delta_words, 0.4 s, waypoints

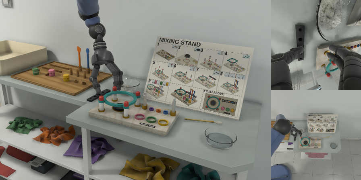R -113 469 1101, 20 89 -41, 84 -37 -40, 80, tips 0 -52 177, 15 51 178, -15 50 178. Base. Camera 518, 1 40 92, 100 -3 0

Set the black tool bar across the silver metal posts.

R left 8 up 10 away 6 open 1t500499500i500500500m500500500 B500500500
